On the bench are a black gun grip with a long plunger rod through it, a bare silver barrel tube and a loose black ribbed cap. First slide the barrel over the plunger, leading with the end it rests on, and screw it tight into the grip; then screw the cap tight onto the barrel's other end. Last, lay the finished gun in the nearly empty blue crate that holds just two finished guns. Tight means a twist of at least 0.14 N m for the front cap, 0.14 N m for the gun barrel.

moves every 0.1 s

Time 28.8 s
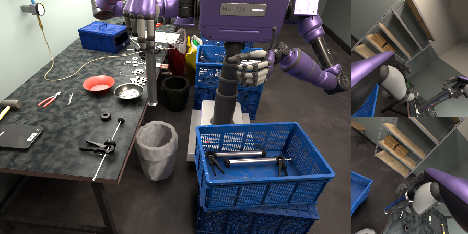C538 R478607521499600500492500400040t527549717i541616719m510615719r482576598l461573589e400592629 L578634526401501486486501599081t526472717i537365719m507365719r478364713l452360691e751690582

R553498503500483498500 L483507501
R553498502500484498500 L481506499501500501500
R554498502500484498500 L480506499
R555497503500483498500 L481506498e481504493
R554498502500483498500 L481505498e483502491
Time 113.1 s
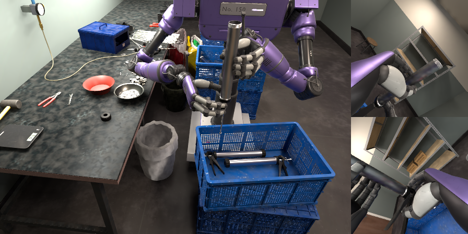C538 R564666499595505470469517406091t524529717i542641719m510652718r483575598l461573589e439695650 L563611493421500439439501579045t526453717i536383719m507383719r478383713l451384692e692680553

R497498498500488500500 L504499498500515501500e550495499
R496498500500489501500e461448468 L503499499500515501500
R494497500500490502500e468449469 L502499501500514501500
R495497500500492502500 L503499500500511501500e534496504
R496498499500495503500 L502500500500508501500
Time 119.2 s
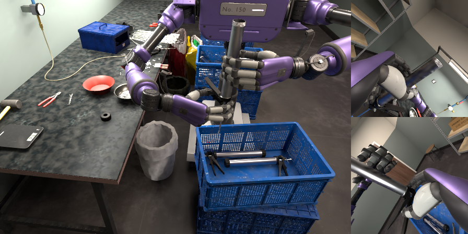C538 R558664496582507556554518418091t524529717i542641719m510652718r483575598l461573589e440666597 L563609492415501552552502585066t526464717i536372719m507372719r478371713l451367691e748589537

R499496505501512499500 L502497505501486501500
R500496505500510499500 L502498506501490501500
R500496504500508499500 L500498505501492502500
R499497503501506499500 L499499504501493502500
R499497504501506499500 L499500505500493503500
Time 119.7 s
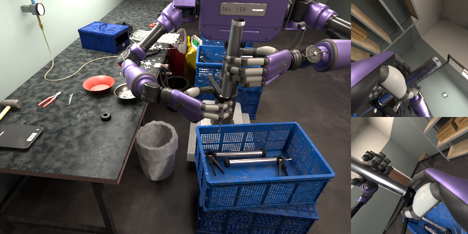C538 R559663497591507542540518410091t524529717i542641719m510652718r483575598l461573589e432668609 L564609492406503533533501594066t526464717i536372719m507372719r478371713l451367691e757615542

R500497504500506499500 L499498505500493503500e491550504
R500496504500506499500 L499498505501493503500e488544504
R501497504500507499500 L499498505501491503500e486543505
R501497505500510499500 L499498506500488503500e482550507
R501496507500512500500 L498496508500485503500e476552506
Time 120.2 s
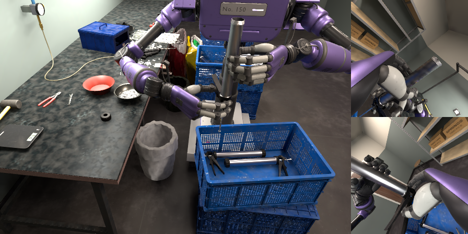C538 R560662498596506527525517405091t524529717i542641719m510652718r483575598l461573589e426667619 L564608492401503512512501599066t526464717i536372719m507372719r478371713l451367691e754639547

R501496507500513500500 L496496508500484503500e470549505
R502495506500514499500 L495496508500483503500e460552504
R503496506501515500500 L495496507500481503500e449554505
R503496506501514500500 L494497507500482503500e448545503
R501495505500510500500 L493495506499488503500
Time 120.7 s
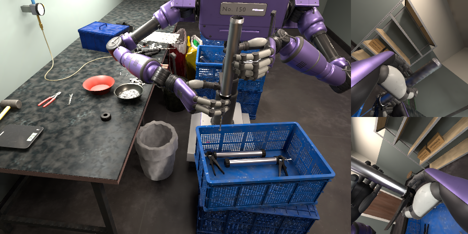C538 R561660498600505499498518402091t524529717i542641719m510652718r483575598l461573589e413655629 L565606493403502475476501597066t526464717i536372719m507372719r478371713l451367691e733663548

R502497504500505500500e497488492 L494497504499493502500
R505495503500502501500e507510495 L496498503500495502500
R508496505500502501500e515530501 L497498504500495502500
R504497504500504501500e518539506 L497497505500495501500
R502498503500505500500e518537507 L496498504500495500500
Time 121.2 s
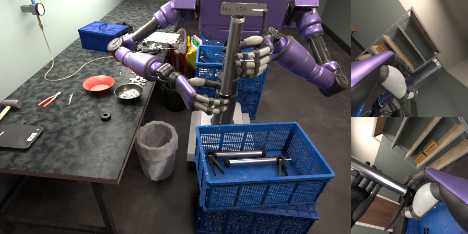C538 R561660498599507491490518402091t524529717i542641719m510652718r483575598l461573589e414658633 L564606493407501464464500593066t526464717i536372719m507372719r478371713l451367691e720669548

R504497503500505499500e517530504 L496499503500494500500
R507496505499505498500 L497498504499493501500
R507496506499507498500e524537507 L497497505500490501500
R506497505500509498500e530543510 L495497505500487500500
R506496505499510498500e535545510 L493497506500485500500
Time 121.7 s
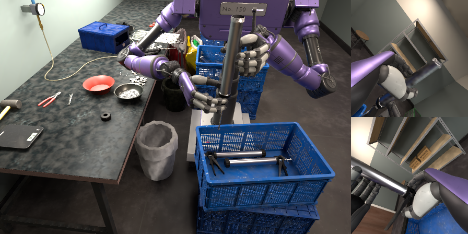C538 R562659499597507476475518405091t524529717i542641719m510652718r483575598l461573589e425678641 L564605493416500446446501584066t526464717i536372719m507372719r478371713l451367691e705672548

R507496505499511498500e540546510 L494496506500484501500
R507496504499509498500e538539507 L495496506500487501500
R505497502499504498500e523521500 L495497504500493500500
Re508505494
L499499500
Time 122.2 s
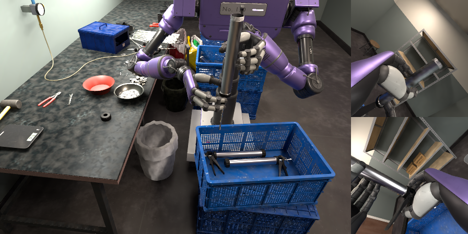C538 R563658498594506465465518408091t524529717i542641719m510652718r483575598l461573589e439694647 L564605493426500433433500574066t526464717i536372719m507372719r478371713l451367691e687673548

hold
Lt500493500i500506500m500507500r500506500l500508500
Lt500488500i500511500m500512500r500512500l500513500
Lt500488500i500511500m500512500r500512500l500513500
Lt500490500i500511500m500512500r500512500l500511500
